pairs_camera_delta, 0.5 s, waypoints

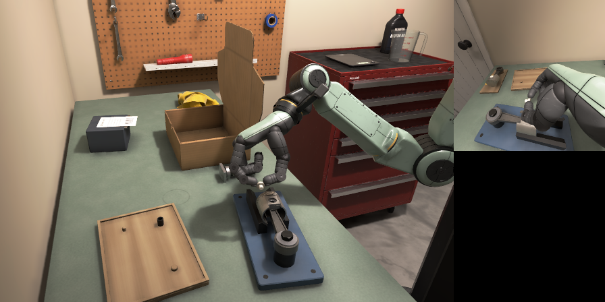R 63 72 660, 2 98 -19, -100 0 -7, 3, tips 22 39 129, 24 68 131, 8 53 81, -13 50 72. Base. Camera 490, 1 -88 -47

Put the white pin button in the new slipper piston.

position x=-90 y=+7 z=+9 rotation rx=+34.5 ry=-2.6 rz=+3.6 grip=-3 thumb thumb_x=+1 thumb_y=+4 thumb_z=-1 index index_x=+1 index_y=-5 index_z=-2 middle middle_x=+0 middle_y=+0 middle_z=-1 ring ring_x=+0 ring_y=+0 ring_z=-1 | base forward=+0 left=+0 turn_left=+0.0
